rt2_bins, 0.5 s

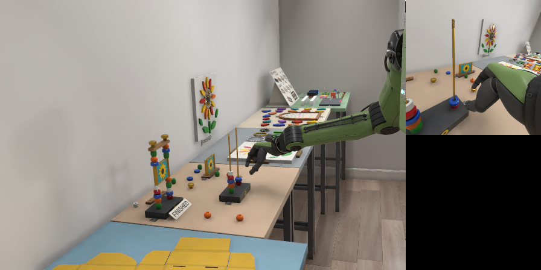R 502 -577 82, 55 -1 -83, 37 -89 26, 21, tips 15 22 124, 15 72 125, 6 44 73, -10 40 65. Base. Camera 357 913 554, 20 -95 -22, -98 -19 -6

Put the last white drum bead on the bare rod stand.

0 105 108 132 90 153 181 199 128 128 128 128 128 128 128 128 128 128 128 128 128 128 128
